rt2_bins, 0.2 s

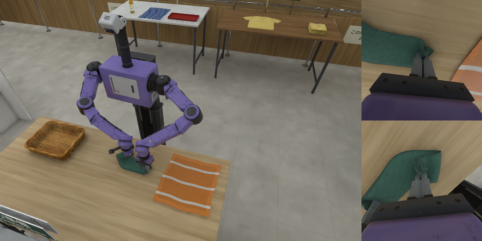R 400 113 844, -16 -24 -96, -50 -82 29, 4. L 429 264 816, 0 0 -100, -3 100 0, 7. Base. Camera 1100 763 2010, -67 -26 -70, -36 93 -1

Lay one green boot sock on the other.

0 130 130 123 126 128 129 255 128 128 128 128 128 128 243 128 128 128
